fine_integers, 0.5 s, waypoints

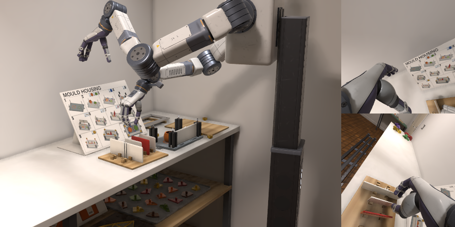R 538 52 156, 1 0 -100, 54 84 1, 23, tips 15 28 124, 23 66 126, 7 66 125, -10 40 66, -22 39 59. L 671 100 427, 0 0 -100, -100 5 0, 96, tips 15 12 123, 21 -106 124, 4 -106 125, -13 -107 122, -28 -104 102. Base. Camera -283 1721 666, 35 -90 -25, -93 -36 0
53812,5215,15564,8747,30088,57,2313,1471,2772,12441,2348,6576,12554,660,6594,12535,-993,3989,6602,-2170,3888,5917,67078,10013,42745,-21658,22736,31,9600,1503,1196,12309,2111,-10564,12424,400,-10618,12530,-1256,-10690,12154,-2816,-10436,10223,0,0,0

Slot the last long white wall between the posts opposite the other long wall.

56702,9520,11478,5180,30943,229,2359,1488,2735,12441,2347,6581,12552,659,6631,12534,-998,3988,6614,-2122,3883,5940,67057,10044,42743,-21664,22746,14,9600,1502,1196,12309,2112,-10563,12425,400,-10617,12531,-1257,-10692,12153,-2816,-10435,10224,-4,-8,-2
